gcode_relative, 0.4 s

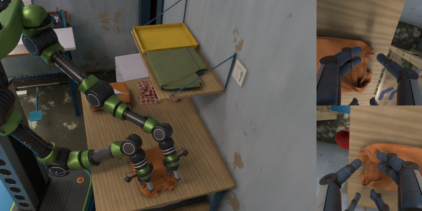R 642 -234 918, 13 2 -99, -61 79 -6, 29, tips 0 -24 145, 12 23 147, -12 23 147. L 764 -171 916, 18 -8 -98, 46 -87 16, 29, tips 0 24 146, 12 -23 147, -12 -23 147. Base. Camera 679 -888 2057, -1 72 -70, 100 8 6

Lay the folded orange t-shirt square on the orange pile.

T1 G91 G1 X-0.3 Y0.5 Z0.4 A-0.1 B-0.2 C0.0 S33.0
T1 M100 (thumb) 0.0 -2.0 0.4
T1 M100 (index) 0.0 1.9 0.1
T1 M100 (middle) 0.0 1.9 0.1
T2 G91 G1 X-0.8 Y1.0 Z0.2 A-0.1 B-0.2 C0.0 S32.3
T2 M100 (thumb) 0.0 2.0 -0.2
T2 M100 (index) 0.0 -1.4 0.0
